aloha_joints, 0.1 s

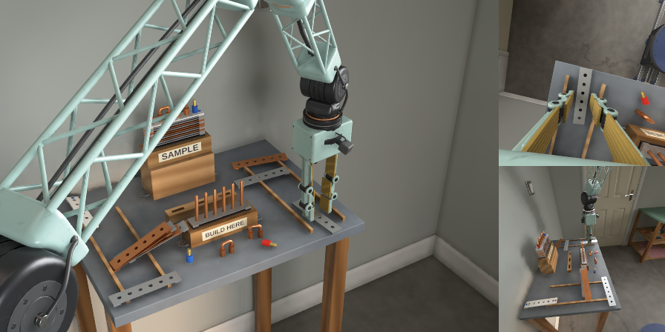R joints 60 62 83 0 35 -66, 483 -779 833, 0 0 -100, -11 99 0, 44. Torso joints 245. Base. Camera -597 18 1795, 74 -41 -53, -49 -87 -1
[1.045, 1.090, 1.448, 0.004, 0.603, -1.155, 0.25, 0.245, 0.000, 0.000, 0.000]

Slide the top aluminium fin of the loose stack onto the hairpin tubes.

[1.046, 1.097, 1.451, 0.005, 0.590, -1.155, 0.25, 0.245, 0.000, 0.000, 0.000]
